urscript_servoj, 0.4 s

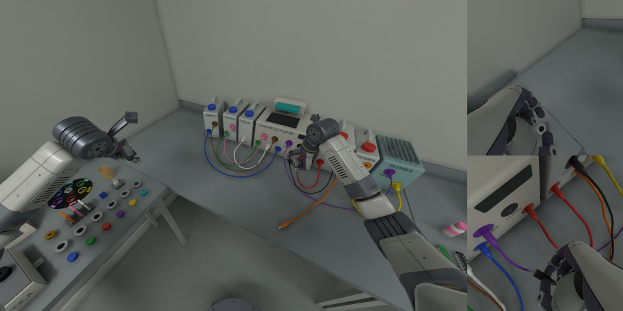R joints 44 33 -28 93 48 -104 132, 614 -232 98, 31 65 -70, -5 -72 -69, 0, tips 18 39 105, 18 60 108, 7 45 62, -10 42 56, -22 41 51. L joints 38 60 -24 123 42 -97 82, 530 340 197, 19 -22 -96, -74 -67 0, 13, tips 17 -28 107, 17 -67 108, 7 -44 74, -10 -40 66, -21 -39 60. Torso joints 714. Base. Head 0 43. Camera 133 0 581, 73 0 -68, 0 -100 0
servoj([0.7623, 0.5825, -0.4866, 1.6305, 0.8320, -1.8147, 2.3018]) # right
rq_move(255) # right
set_thumb([0.018, 0.039, 0.105]) # right
set_index([0.018, 0.060, 0.108]) # right
set_middle([0.007, 0.045, 0.062]) # right
set_ring([-0.010, 0.042, 0.056]) # right
set_little([-0.022, 0.041, 0.051]) # right
servoj([0.6610, 1.0507, -0.4128, 2.1497, 0.7374, -1.6955, 1.4368]) # left
rq_move(221) # left
set_thumb([0.017, -0.028, 0.107]) # left
set_index([0.017, -0.067, 0.108]) # left
set_middle([0.007, -0.044, 0.074]) # left
set_ring([-0.010, -0.040, 0.066]) # left
set_little([-0.021, -0.039, 0.060]) # left
set_torso([0.714])
set_base([0.000, 0.000, 0.0000])
set_head([-0.0003, 0.7497])

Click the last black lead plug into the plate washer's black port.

servoj([0.6858, 0.5873, -0.3572, 1.6255, 0.8262, -1.7597, 2.4920]) # right
set_thumb([0.022, 0.066, 0.082]) # right
set_index([0.026, 0.030, 0.083]) # right
set_middle([0.007, 0.045, 0.063]) # right
set_ring([-0.010, 0.042, 0.057]) # right
set_little([-0.021, 0.041, 0.051]) # right
rq_move(220) # left
set_thumb([0.017, -0.027, 0.106]) # left
